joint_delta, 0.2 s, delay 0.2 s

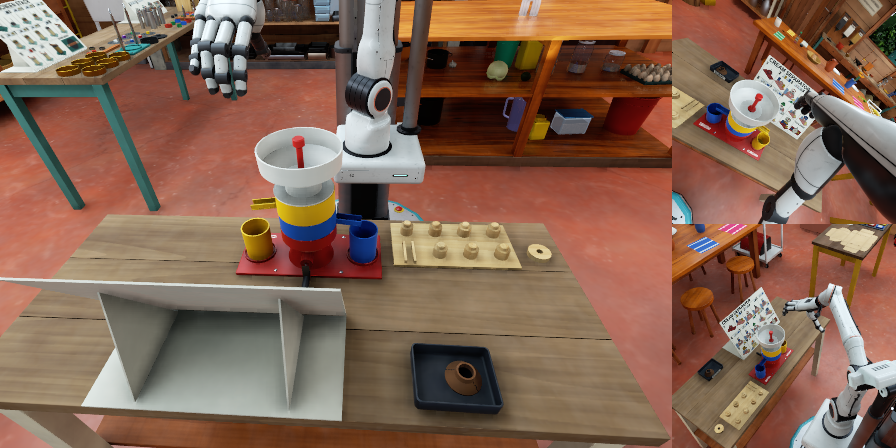R joints 47 -13 98 4 83 -73, 444 -244 1089, 0 1 -100, 100 -2 0, 136, tips 22 -53 149, 30 184 148, 5 185 148, -18 186 143, -44 180 115. Torso joints 330. Camera 1170 -40 1328, -76 -5 -65, -5 100 -2

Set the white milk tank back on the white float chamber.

done
